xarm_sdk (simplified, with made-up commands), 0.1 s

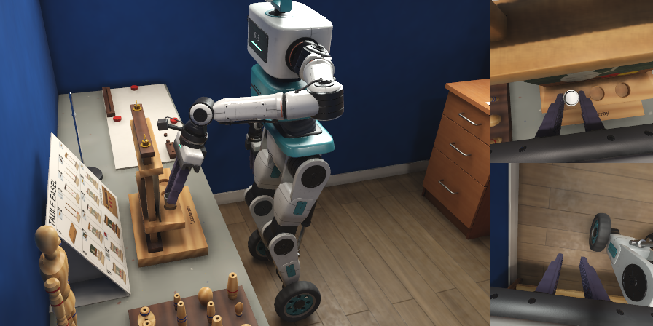R 20 -341 467, 0 0 -100, 0 100 0, 36. L 523 438 961, 36 0 -93, -1 -100 0, 31. Base. Camera 651 1476 1728, -26 -80 -54, -96 29 3
right.set_servo_cartesian([19.6, -341.1, 467.0, 179.9, 0.1, -179.9])
right.set_gripper_position(239)
left.set_servo_cartesian([522.9, 437.6, 960.8, -179.9, -21.1, -0.5])
left.set_gripper_position(207)
base.move(0.0, 0.0, 0.0)

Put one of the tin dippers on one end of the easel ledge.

left.set_servo_cartesian([524.2, 437.0, 949.8, -179.9, -21.1, -0.5])
left.set_gripper_position(189)
